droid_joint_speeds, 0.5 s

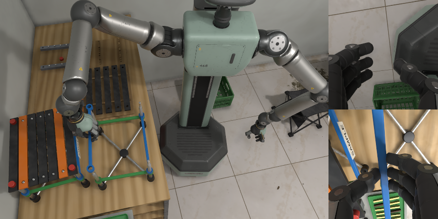R joints -14 128 -3 97 -65 38 9, 435 -542 1092, -2 7 -100, -18 98 7, 5, tips 0 -11 144, 23 11 146, 0 12 146, -23 12 146. L joints 40 55 -132 95 -4 -31 -155, 154 355 534, 0 0 -100, 0 -100 0, 30, tips 0 25 145, 23 -23 146, 0 -23 146, -23 -23 146. Torso joints 755. Base. Camera 918 -222 2050, -54 -1 -84, -1 100 0

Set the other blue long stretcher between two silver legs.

[-0.12, -0.10, 0.01, 0.03, 0.09, -0.13, 0.06, 1.00, 0.000, 0.000, 0.000, 0.000, 0.000, 0.000, 0.000, 0.000, 0.000, 0.000, 0.000, 0.000, 0.00, 0.00, 0.00, 0.00, 0.00, 0.00, 0.00, 0.76, 0.000, 0.000, 0.000, 0.000, 0.000, 0.000, 0.000, 0.000, 0.000, 0.000, 0.000, 0.000, 0.000, 0.000, 0.000, 0.000]
